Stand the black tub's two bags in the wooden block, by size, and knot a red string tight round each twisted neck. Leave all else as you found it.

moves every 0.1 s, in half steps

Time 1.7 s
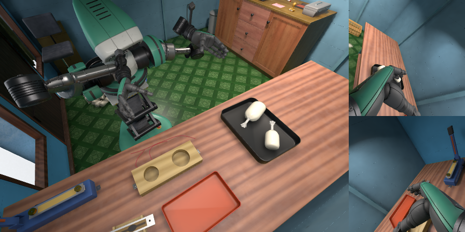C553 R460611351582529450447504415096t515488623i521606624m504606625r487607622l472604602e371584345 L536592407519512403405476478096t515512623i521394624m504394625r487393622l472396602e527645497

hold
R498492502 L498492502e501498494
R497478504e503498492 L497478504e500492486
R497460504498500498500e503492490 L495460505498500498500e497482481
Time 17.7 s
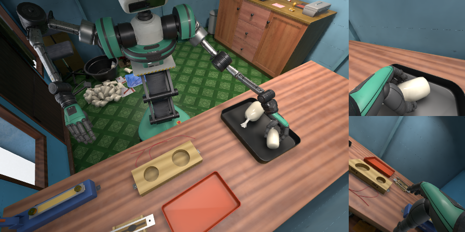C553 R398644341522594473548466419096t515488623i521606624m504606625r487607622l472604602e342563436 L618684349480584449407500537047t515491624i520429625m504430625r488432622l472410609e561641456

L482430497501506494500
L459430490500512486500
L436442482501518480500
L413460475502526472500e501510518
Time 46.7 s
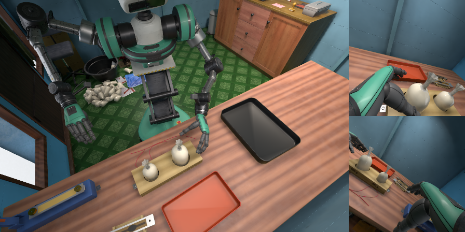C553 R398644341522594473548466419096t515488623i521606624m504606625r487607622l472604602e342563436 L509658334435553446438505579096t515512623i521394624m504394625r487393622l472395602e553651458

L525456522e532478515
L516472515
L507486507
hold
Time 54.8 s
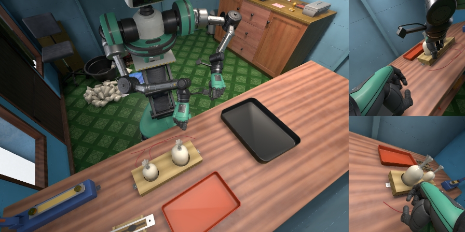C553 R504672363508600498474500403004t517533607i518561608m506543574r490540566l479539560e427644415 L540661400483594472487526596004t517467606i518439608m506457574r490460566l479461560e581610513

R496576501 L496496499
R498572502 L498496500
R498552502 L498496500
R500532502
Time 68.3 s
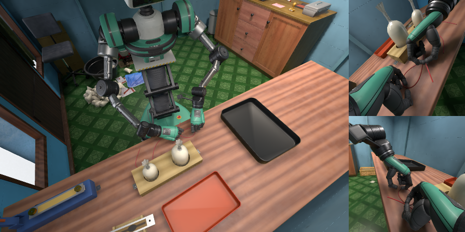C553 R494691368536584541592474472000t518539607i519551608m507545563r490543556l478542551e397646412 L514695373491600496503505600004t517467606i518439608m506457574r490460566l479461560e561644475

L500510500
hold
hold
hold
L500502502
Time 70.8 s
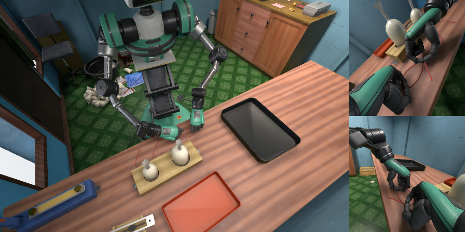C553 R494691368536584541592474472000t518539607i519551608m507545563r490543556l478542551e397646412 L514697373491599495504506600000t517461606i519450608m506457570r490460562l479460556e560644475

Lm500500497r500500497l500500498
Lm500500497r500500497l500500498
Lm500500497l500500498
Lm500500497r500499498l500499498
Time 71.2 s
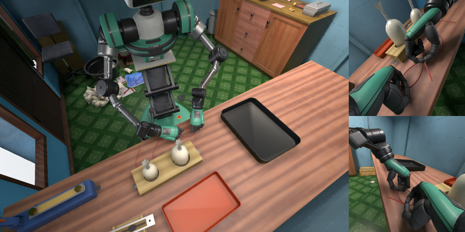C553 R494691368536584541592474472000t518539607i519551608m507545563r490543556l478542551e397646412 L514697373491599495504506600000t518461606i519450608m507456566r491460559l479460553e560644475

Lm500500497
Lm500499498r499499498l500499499
Lr499499499l500499499
L500500500m500499499
L500494500r500499499
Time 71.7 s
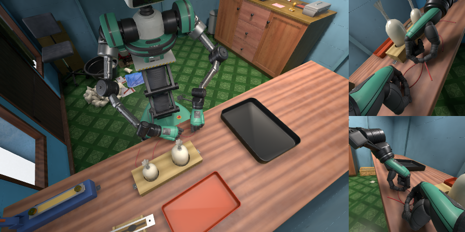C553 R494691368536584541592474472000t518539607i519551608m507545563r490543556l478542551e397646412 L514697373491599495504505600000t517461606i519450608m507455563r490459557l478458551e560644475

Re495492493 Lr500499499
Re488476484 L500494500r500498499
Re485466476
R500498500e487462476
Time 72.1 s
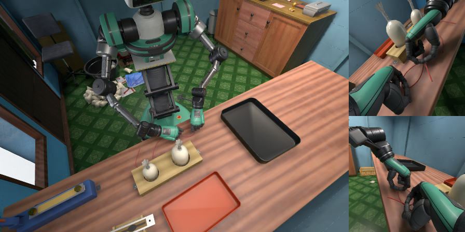C553 R494691368536584541592474472000t518539607i519551608m507545563r490543556l478542551e395642409 L514696373491599495504505600000t517461606i519450608m507455563r490457556l478458551e560644475

Re489464476
R500498498e491462476
Re495462477
Re497462479
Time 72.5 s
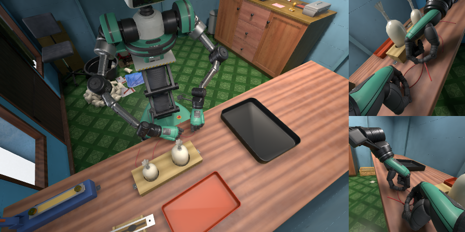C553 R494691368536584541592474472000t518539607i519551608m507545563r490543556l478542551e394634404 L514696373491599495504505600000t518461606i519450608m507455563r490457556l478458551e560644475

Re499464482
R500500502500502500500e498472488 L500494502500496502500
R498498502498506498500e488490498 L497484504499490506500
R497500508497512493500 L495476509496478514500
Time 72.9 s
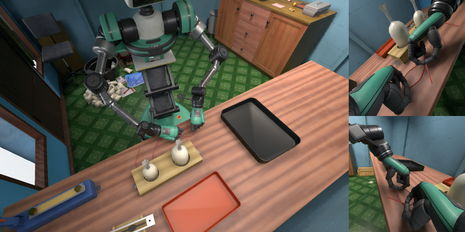C553 R494691368538583540591473469000t518539607i519551608m507545563r490543556l478542551e392628402 L514694374489599494499506600000t518461606i519450608m507455563r490457556l478458551e561644476

R494502513495522491500 L487472516492464523500
R494502515494528487500 L483472522491452531500e494524538
R491502517492530485500 L482472524491444535500e488528539
R493502517492534485500 L483474522489446535500
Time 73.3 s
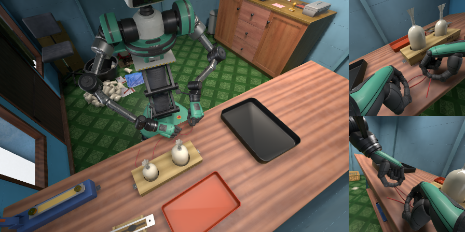C553 R493692371553581526580463453000t518539607i519551608m507545563r490543556l478542551e382632406 L510688378471593480462508592000t517461606i519450608m507455563r490457556l478458551e559648483

R496500516492540487500 L483478518491454531500
R498502514492548489500 L485486516492466523500
R502500512492558489500 L490492511496480516500
R506500511489566490500e496518514 L493496509497492510500
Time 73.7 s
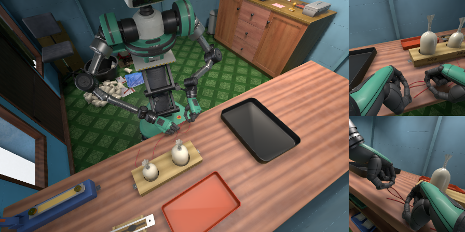C553 R494691373565576499554453430000t517539607i519551608m507545563r490543556l478542551e375634411 L507685380462587468442505582000t517461606i519450608m507455563r490457556l478458551e555654489

R507500509489568490500 L495498507497498508500
R508504511491568493500 L495500507497500508500
R509502509491570493500 L495500505497500508500
R511502510491568493500 L495502505495500507500
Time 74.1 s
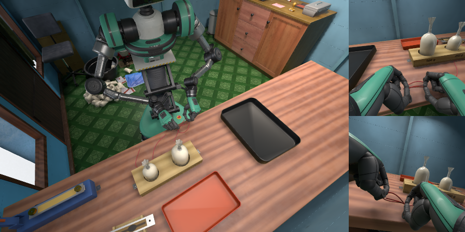C553 R495691373559571463512447416000t517539606i519551608m507545563r490543556l478542551e380644416 L506685381458584466442504581000t517461606i519450608m507455563r490457556l478458551e555654491

R511502508491564493500 L495504507495500505500
R511502506491552495500 L493508509497500504500
R507500505494534497500 L493510507499500504500
R504500503496516497500 L495512505
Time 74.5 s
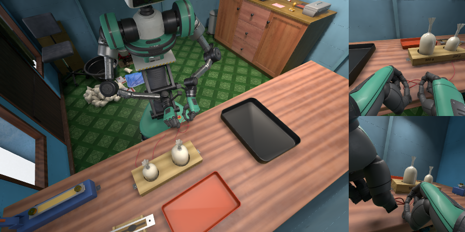C553 R496691373547567443484443420000t517539606i519551608m507545563r490543556l478542551e393654422 L505686383455582464442503581000t517461606i519450608m507455563r490457556l478458551e555655494

R502500500498506500500
hold
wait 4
Lt501493496i502506495m500500501r500500501
Lt500498498i500500498m500502503r500501502l501502502
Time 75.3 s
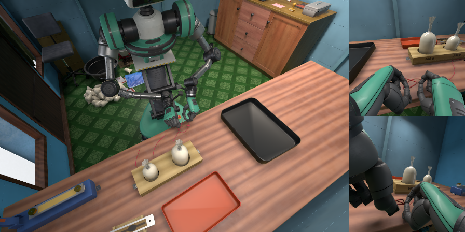C553 R496692373546567442483442420000t517539606i519551608m507545563r490543556l478542551e395655423 L504687383455582464442503581000t518461606i519450608m507455563r490457556l478458551e555655494

Lt500504500i499492500m500500507r500501505l500501504
Lt500506500i499490500m500501510r500502505l500502505
Lt500506501i499491501
Li499496500r500500502l500500502
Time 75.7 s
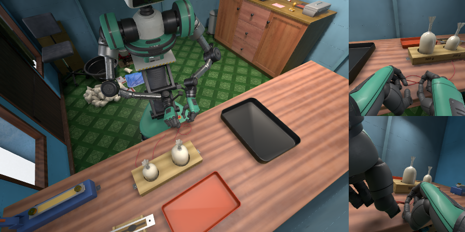C553 R496692373546567442483442420000t517539606i519551608m507545563r490543556l478542551e395655423 L504687383455582464442503581002t518466606i518440608m507457573r490459561l478461556e555655494

Lr500500502l501500502
Lr500500502
Lr500500502l500500502
Lr500500502l500500502
L502496500500500498500
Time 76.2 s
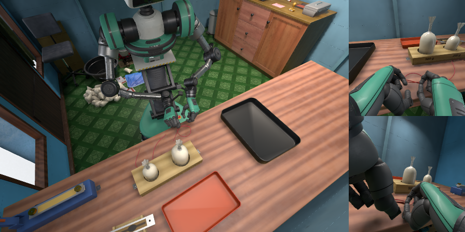C553 R496692373546567442483442420000t517539606i519551608m507545563r490543556l478542551e395655423 L504687383455582464442503581004t517467606i518439608m507457574r490459565l478461559e555655494

L504490499501504496500r500501501
L511484494505512491500r500501501
L520482489511524483500
L527484484515536478500
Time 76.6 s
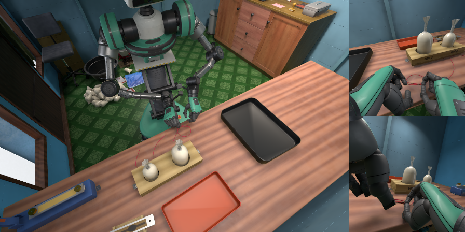C553 R496692373546567442483442420000t517539606i519551608m507545563r490543556l478542551e395655423 L508684382459587474452504588004t517467606i518439608m507457574r490460566l479461560e558652491

L529490482516546474500
L527496480518548474500
L523498479518548474500
L519498483513540478500
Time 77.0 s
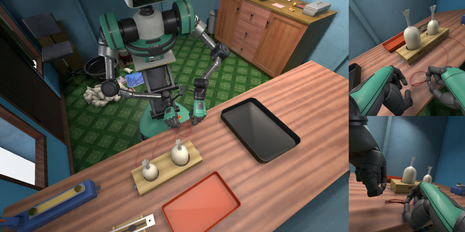C553 R496692373546567442483442420000t517539606i519551608m507545563r490543556l478542551e395655423 L513684378472596498485498599004t517467606i518439608m507457574r490460566l479461560e564643480

L512498490508528485500
L507498495505516493500e505484482
L502498498503506496500
L502500500500502498500
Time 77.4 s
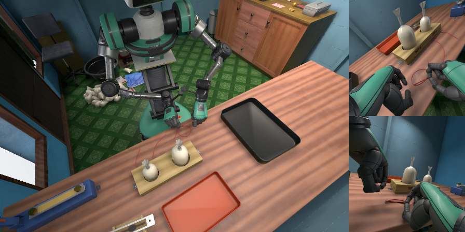C553 R496692373546567442483442420000t517539606i519551608m507545563r490543556l478542551e395655423 L515684377477597504495495600004t517467606i518439608m507457574r490460566l479461560e564640476

L500500500
hold
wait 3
L493504493510498498500
L486512486521496493500
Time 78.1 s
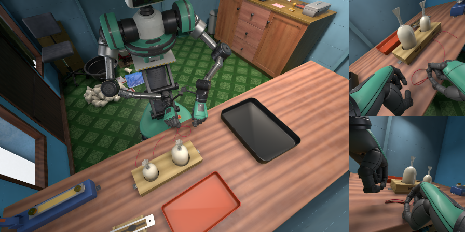C553 R496692374546567442483442420000t517539606i519551608m507545563r490543556l478542551e395655423 L515684377478597506494493600004t517467606i518439608m507457574r490460566l479461560e563640474

L477522478530492488500
L473528476534490487500
L478528483528492490500
L487524494515496492500
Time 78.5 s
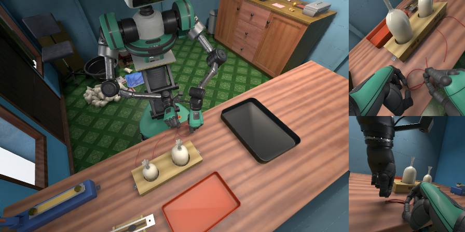C553 R496692373546567442483442420000t517539606i519551608m507545563r490543556l478542551e395655423 L510690373484595526487472595004t517467606i518439608m507457574r490460566l479461560e554640460

L493518503507498497500
L497510504
L500506502500500500500
hold
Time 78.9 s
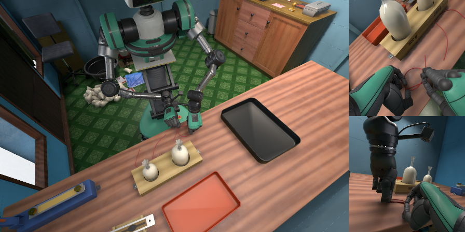C553 R496692374546567442483442420000t517539606i519551608m507545563r490543556l478542551e395655423 L509692374485595529486469594004t517467606i518439608m507457574r490460566l479461560e552640459

hold
hold
L500498502t500495500i500505500
hold
Li501505500
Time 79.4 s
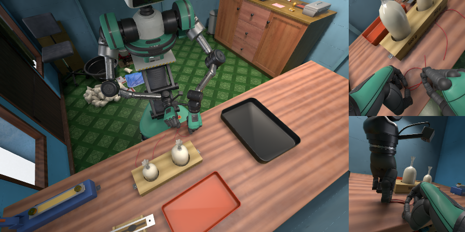C553 R496692373546567442483442420000t517539606i519551608m507545563r490543556l478542551e395655423 L509692374485595529486469594000t517464606i518442608m507457574r490460566l479461560e552640459

Li501505500
Li501505500
Lt500499500i500504500
Lt500497500
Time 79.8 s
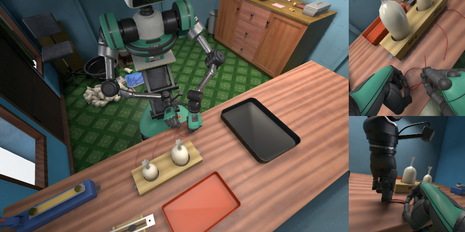C553 R496692373546567442483442420000t517539606i519551608m507545563r490543556l478542551e395655423 L509692374485595529486469594000t517462607i519448608m507457574r490460566l479461560e552640459

Lt500496500
Lt500495500i501504499
Lt500495499i501505498
Lt500494499
Lt500497497i500504497
Lt501493495i501507495m500500498r500500498l500500498
Lt501490493i502510493m500500497r500500497l501500497
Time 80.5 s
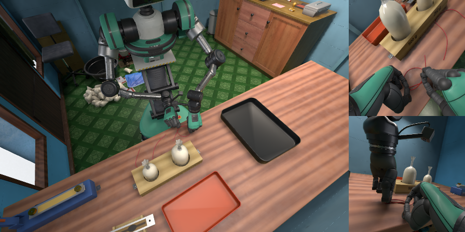C553 R496692373546567442483442420000t517539606i519551608m507545563r490543556l478542551e395655423 L509692374485595529486469594000t517460607i519448609m507457573r490460566l478461559e552640459

Lm500500497r500500497
Lm500500497r500500497l501499497
Lt501490494m500500497r500500497
L500498500498498502500m500500497r500500497l500500498
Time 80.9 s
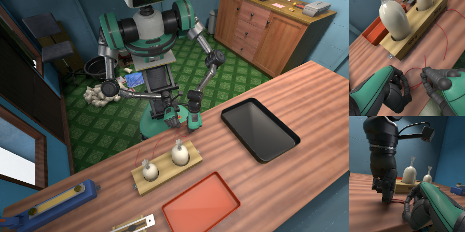C553 R496692373546567442483442420000t517539606i519551608m507545563r490543556l478542551e395655423 L509692374485595529486469594000t518459607i520449609m507457569r490460561l479460555e552640459

L500496500491494505500m500500497r500500497l500500498
L500494502483488508500m500500497l500500498
L499490506474480514500m500500497r500499497l500499498
L499488506469474518500m500500497l500499498
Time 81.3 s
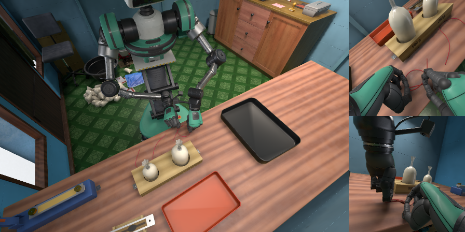C553 R496692373546567442483442420000t517539606i519551608m507545563r490543556l478542551e395655423 L509691374478596516480479596000t518459607i520449609m507457565r490460558l479460553e555642465

L499488506473476516500m500499498
L497492504480484511500r499499499l500499499
L498496502489492506500m500499499l500499499
Lr499499499
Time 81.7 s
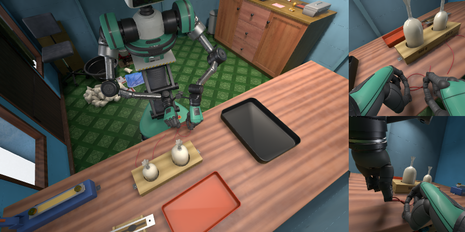C553 R496692373546567442483442420000t517539606i519551608m507545563r490543556l478542551e395655423 L508689374468595498469491595000t518459607i520449609m507456563r490458556l478458551e558646473

Lr500498499
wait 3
Rt501507496i501494495m500500501r500500501l500500501
Rt500501498i500501498m500500504r500498503l501499504
Rt500496499i499508499m499499509r500499505l501498507
Rt500494500i499509500m499499506r500498507l500499504
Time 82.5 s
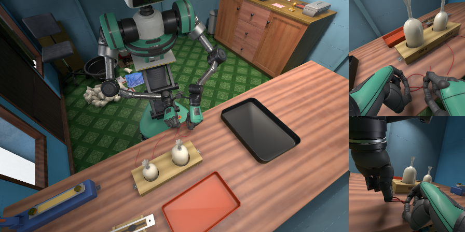C553 R496692373546567442483442420000t517539605i519553607m507544567r490542559l479540555e395655423 L508689374468595498469491595000t518459607i520449609m507455563r490457556l478458551e558646473

Rt500494501i499508501m500500503
Rm500500502r500499504l500500502
Ri500501500
Rm500500502r500500502
Rm500500502
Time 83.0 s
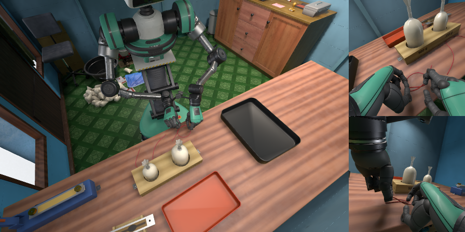C553 R496692373546567442483442420003t517534606i518561608m506544572r490540566l478540558e395655423 L508689374468595498469491595000t518459607i520449609m507455563r490457556l478458551e558646473

Rm500500502l500499501
R496498499500494500500t500499501
R490494497500486500500m500500501l501499501
R481488493498470502500
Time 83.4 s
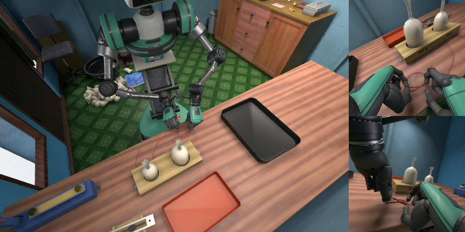C553 R495691373550567445489442419004t517533607i518561608m506543574r490540566l479539560e392654422 L508690374468595498469491595000t518459607i520449609m507455563r490457556l478458551e558646473

R473484490498454502500
R474482486499440504500
R478486485499434504500
R485488482501432504500
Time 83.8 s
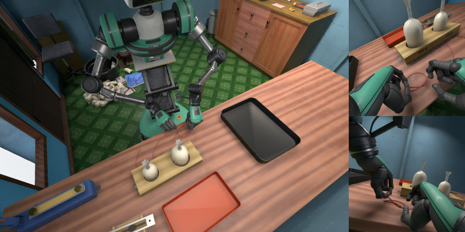C553 R491688371566568469525441423004t517533607i518561608m506543574r490540566l479539560e375642417 L508689374468595498469491595000t518459607i520449609m507455563r490457556l478458551e558646473

R491490482501432504500
R496488485502440502500e477504517
R496500489503458507500e495550548
R491506491503472509500e512578569
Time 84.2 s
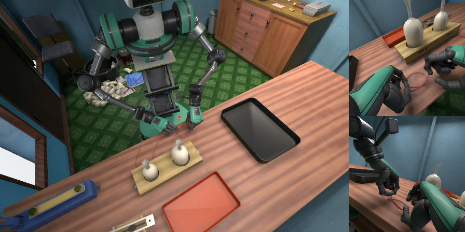C553 R490687369570571496554444437004t517533607i518561608m506543574r490540566l479539560e370642420 L508690374468595498469491595000t518459607i520449609m507455563r490457556l478458551e558646473

R491500493501476504500e522568558
R493498493502474502500e526542532
R496494489501476508500e521508495 L502500502496498499500
R496494485503480521500 L505504505490498500500
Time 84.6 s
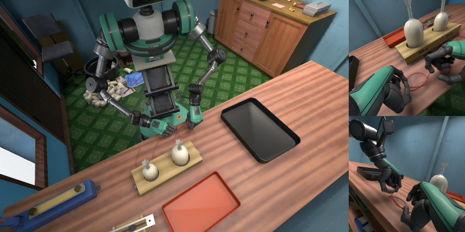C553 R488687368566575509567448447004t517533607i518561608m506543574r490540566l479539560e375651427 L508690374468595496468493595000t518459607i520449609m507455563r490457556l478458551e558646474

R495496481503490533500 L507506509486496502500
R493496481502504541500 L508504511484496502500
R494498485502514543500 L508504513482494501500
R494496483501520547500 L510506514480494501500
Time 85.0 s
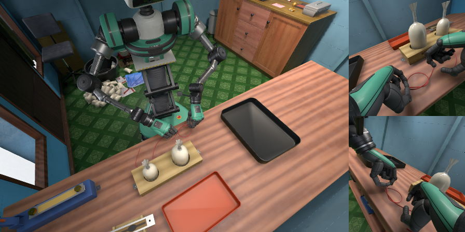C553 R486688365541591509577470444004t517533607i518561608m506543574r490540566l479539560e374638414 L510691376468593483465505594000t518459607i520449609m507455563r490457556l478458551e560647481

R495498479500522553500 L510508516477494503500
R495498479499522546500 L510508514479494503500e506506539
R498500486499516532500 L506504511486496502500
R499500494499508518500 L501502506492498501500
